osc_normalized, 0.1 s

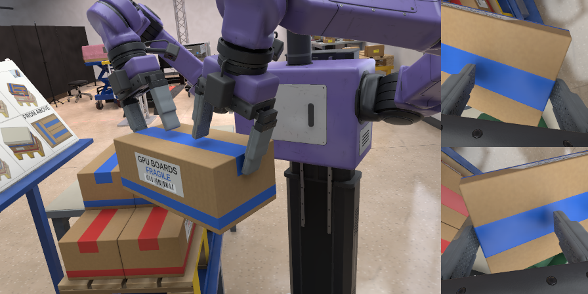R 493 -89 407, 5 35 -93, 14 92 35, 94. L 523 85 405, -5 -35 -93, 15 92 -35, 94. Base. Camera 907 368 565, -75 -57 -32, -58 81 -9

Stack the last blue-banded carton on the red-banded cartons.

[0.021, -0.112, -0.003, 0.000, -0.002, 0.072, -1.00, -0.030, -0.103, -0.004, -0.001, 0.003, 0.082, -1.00, 0.000, 0.000, 0.000]
